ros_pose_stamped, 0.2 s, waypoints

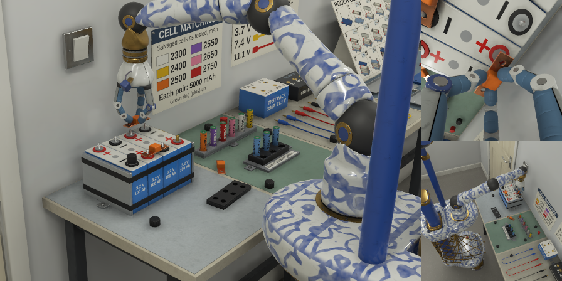R 649 45 160, 0 0 -100, 100 0 0, 18, tips 0 -15 145, 16 8 145, -16 8 145. Base. Camera -502 1179 853, 57 -70 -43, -77 -63 2
pose: {position: {x: 0.6486, y: 0.0454, z: 0.1599}, orientation: {x: 0.706, y: 0.708, z: 0.000, w: 0.001}}
gripper: {position: 0.0180}
thumb: {thumb_x: 0.0000, thumb_y: -0.0153, thumb_z: 0.1445}
index: {index_x: 0.0160, index_y: 0.0080, index_z: 0.1452}
middle: {middle_x: -0.0161, middle_y: 0.0079, middle_z: 0.1452}
base: {forward: 0.0000, left: 0.0000, turn_left: 0.000}

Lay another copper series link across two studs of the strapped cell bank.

pose: {position: {x: 0.6485, y: 0.0444, z: 0.1588}, orientation: {x: 0.707, y: 0.707, z: 0.002, w: 0.002}}
gripper: {position: 0.0034}
thumb: {thumb_x: 0.0000, thumb_y: -0.0019, thumb_z: 0.1372}
index: {index_x: -0.0060, index_y: -0.0012, index_z: 0.1321}
middle: {middle_x: 0.0059, middle_y: -0.0012, middle_z: 0.1322}
base: {forward: -0.0004, left: 0.0001, turn_left: 0.000}
